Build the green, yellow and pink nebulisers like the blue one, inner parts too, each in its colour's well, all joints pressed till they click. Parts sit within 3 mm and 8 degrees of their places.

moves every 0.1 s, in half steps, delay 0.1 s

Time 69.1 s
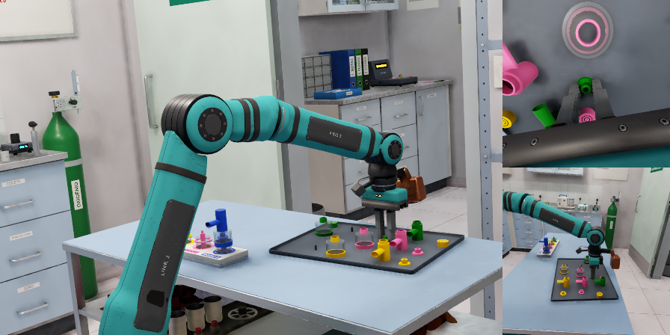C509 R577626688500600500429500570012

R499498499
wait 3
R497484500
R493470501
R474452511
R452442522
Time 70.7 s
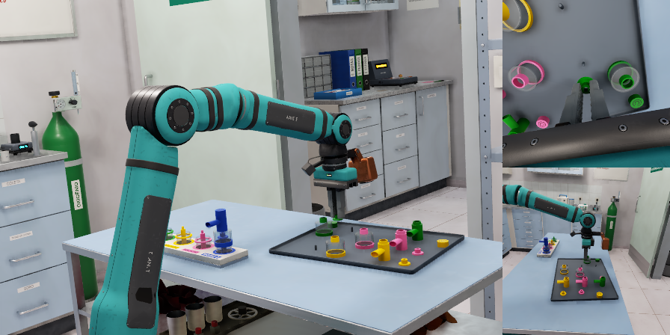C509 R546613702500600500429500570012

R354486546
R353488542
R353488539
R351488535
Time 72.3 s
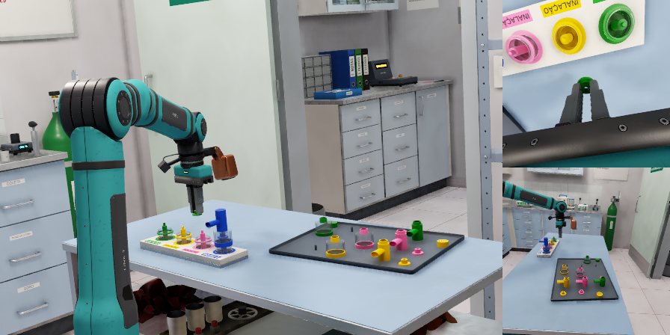C509 R452607721501600500429500570012

R398500497
R428502495
R459502496
R480500497500502500500
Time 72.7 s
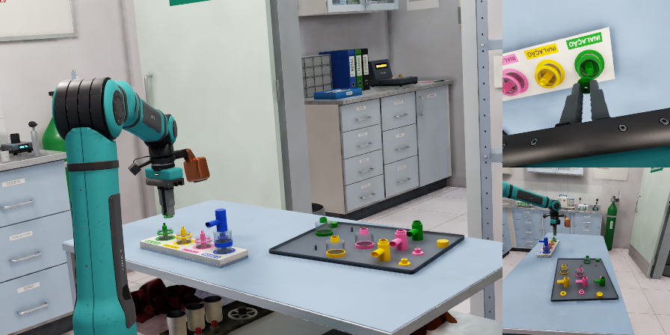C509 R434607721500600500429500570012

hold
hold
hold
hold
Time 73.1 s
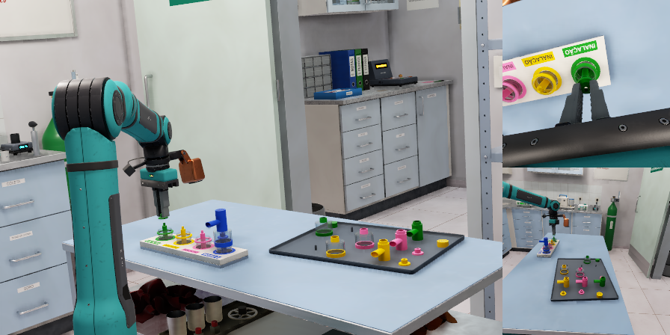C509 R431607721500600500430500571012

hold
hold
R504498496
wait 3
R500496497
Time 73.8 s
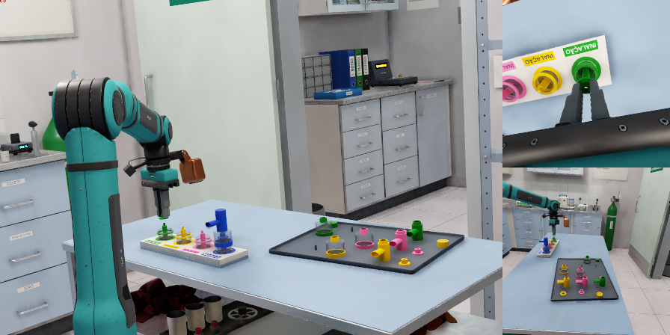C509 R432607721500600500430500571012

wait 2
R500508497
R500520497
R500528497
R500528497
R500520497
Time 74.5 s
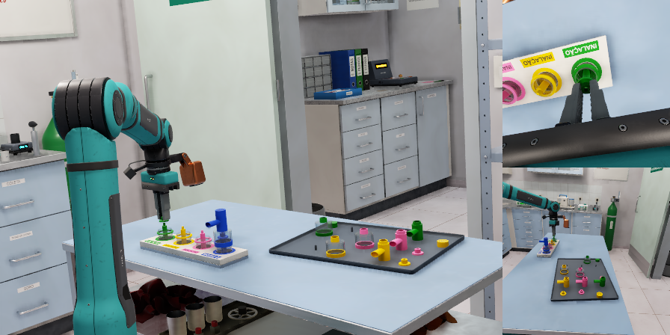C509 R432610720500600500430501571012

hold
hold
hold
R500498497500500500514
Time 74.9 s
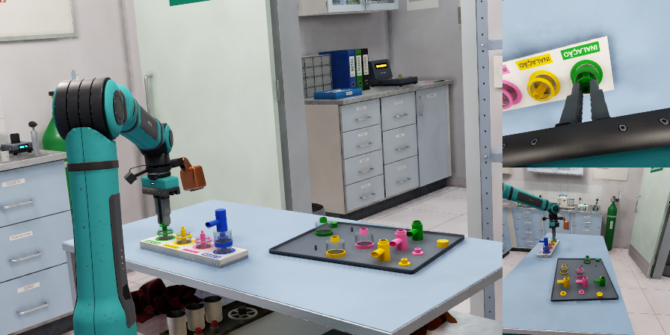C509 R432613720500600500430500571012

hold
hold
hold
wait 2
R501486499
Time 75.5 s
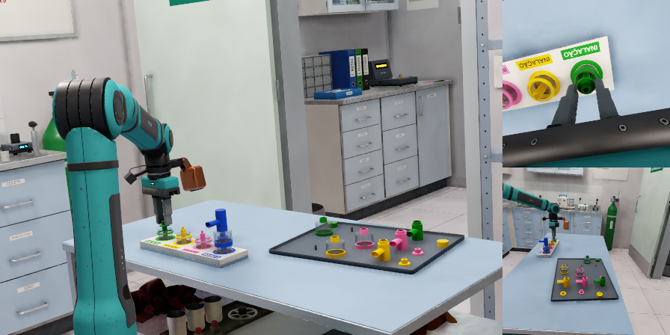C509 R431613720500600500430500571026

R504472499
R525456497
R552448493
R589452490
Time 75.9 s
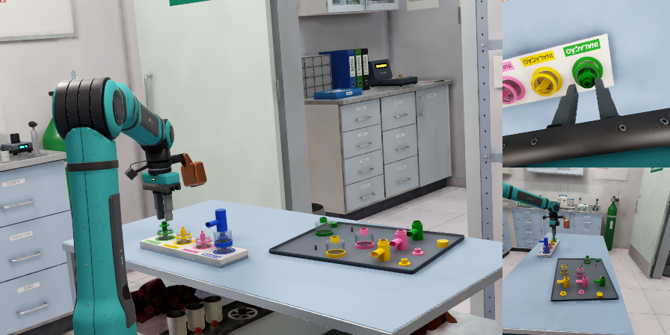C509 R433609720500600500430501571026

R617464484500500500508
R636478480
R644486474
R648492470
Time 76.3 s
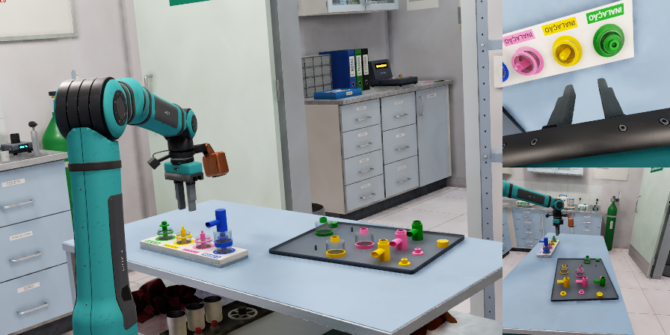C509 R451604718500600500430500571034

R648498464
R647502460
R646504456
R646504453
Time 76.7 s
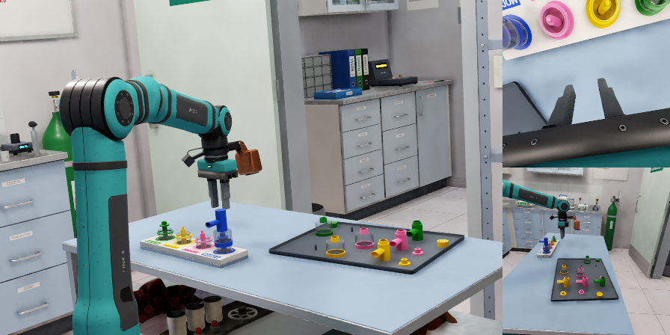C509 R474603713500600500430500571034

R644506449
R641506443
R640506439
R638506434
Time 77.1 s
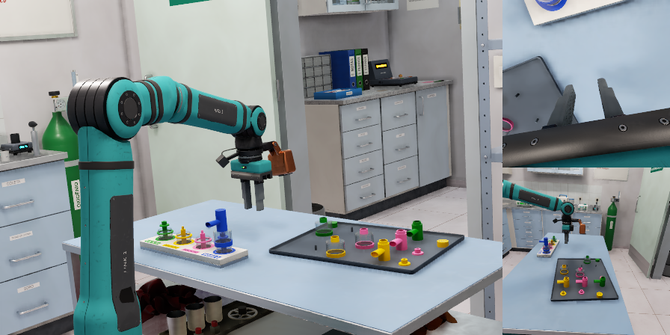C509 R497605706500600500430500571034

R637506430
R634506425
R630506420
R627506415
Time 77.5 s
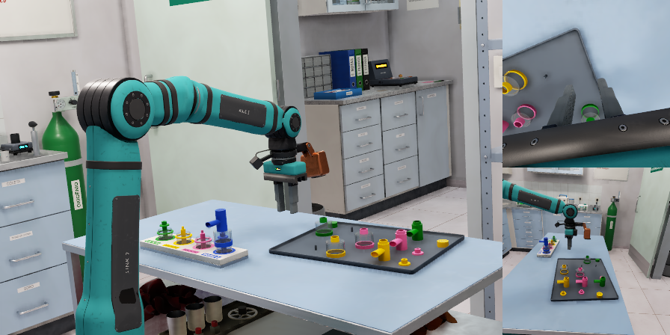C509 R518606695500600500430500571034

R624506412
R623506408
R620506405
R616506401
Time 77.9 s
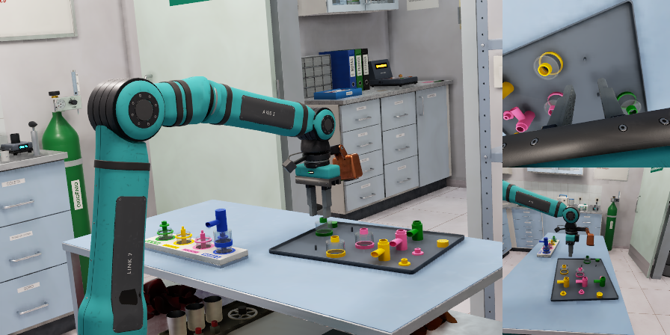C509 R538607681500600500430500571034

R613506398
R607506395
R604506392
R601506389
